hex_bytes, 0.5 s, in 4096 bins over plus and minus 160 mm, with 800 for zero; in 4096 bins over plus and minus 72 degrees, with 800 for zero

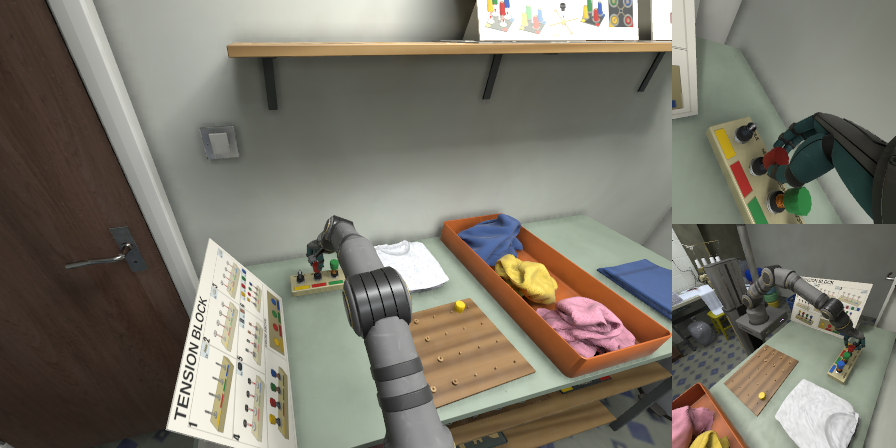R -60 592 654, 0 100 -1, -55 1 83, 20, tips 10 23 104, 20 54 105, 6 56 105. Base. Camera 1482, 0 56 83, 100 0 0

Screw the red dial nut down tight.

8027FF800800801CBAF0E80C7FC7FF800800800800800800800800800
